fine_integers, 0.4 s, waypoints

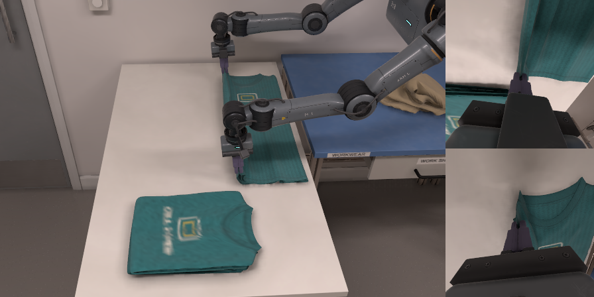R 623 -341 864, -10 0 -100, -100 0 10, 5. L 626 276 863, -10 0 -100, -100 0 10, 4. Base. Camera 772 1340 1845, -7 -76 -64, -100 7 2
62345,-34063,86373,21662,-21762,-1083,453,62550,27635,86284,21700,-21724,-1072,375,0,0,0

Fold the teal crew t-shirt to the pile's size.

64287,-34084,84005,21901,-22006,-581,0,64535,27634,84013,21941,-21973,-552,0,-18,23,2
